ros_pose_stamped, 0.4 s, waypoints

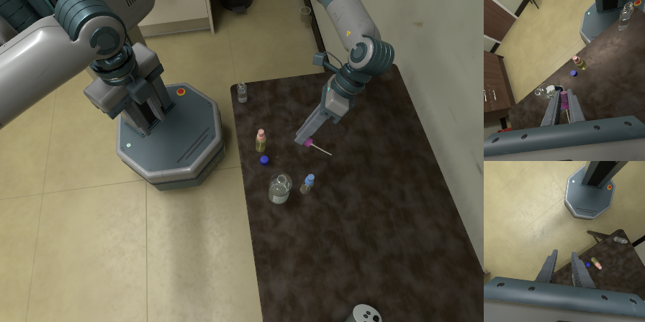R 462 -221 346, 0 0 -100, 0 100 0, 35. L 709 26 177, -20 -50 -84, -34 84 -42, 17. Camera 834 -349 903, -27 28 -92, 79 61 -4
right_pose: {position: {x: 0.4616, y: -0.2206, z: 0.3459}, orientation: {x: 0.000, y: -1.000, z: 0.001, w: 0.000}}
right_gripper: {position: 0.0349}
left_pose: {position: {x: 0.7085, y: 0.0264, z: 0.1768}, orientation: {x: 0.145, y: -0.949, z: 0.242, w: 0.140}}
left_gripper: {position: 0.0173}

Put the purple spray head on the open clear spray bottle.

right_pose: {position: {x: 0.4616, y: -0.2205, z: 0.3458}, orientation: {x: 0.000, y: -1.000, z: 0.002, w: 0.000}}
left_pose: {position: {x: 0.6499, y: 0.0439, z: 0.1854}, orientation: {x: 0.252, y: -0.880, z: 0.332, w: 0.225}}
left_gripper: {position: 0.0147}
